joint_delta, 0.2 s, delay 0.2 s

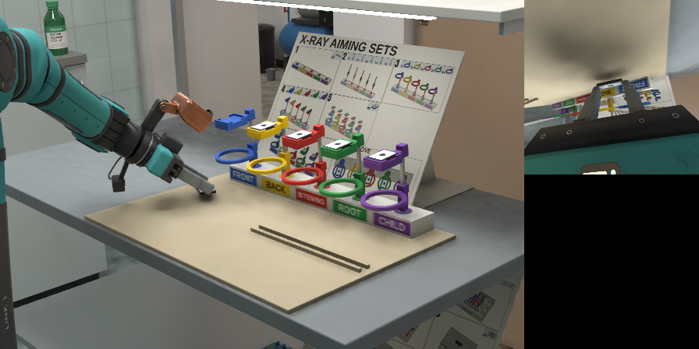R joints -63 4 112 -62 56 100, 512 530 36, 80 -4 -60, 6 100 0, 40. Camera 92 -961 545, 32 90 -31, 94 -35 -4

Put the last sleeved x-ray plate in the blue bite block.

R491515495506549544492
